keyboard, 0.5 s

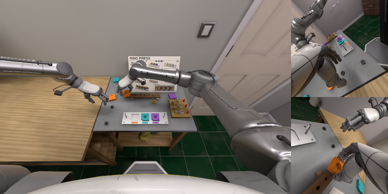R -146 533 490, -8 98 20, -92 0 -39, 45, tips 14 20 134, 26 81 135, 7 81 135, -11 47 60. L -289 484 364, 0 100 0, -100 0 0, 61, tips 12 -12 134, 26 -90 135, 7 -89 135, -11 -44 71. Base. Head 0 50. Camera 606, 0 77 64, 100 0 0

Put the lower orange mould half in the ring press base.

R> d24 f4 s57 q20 x15 thumb -1 0 0
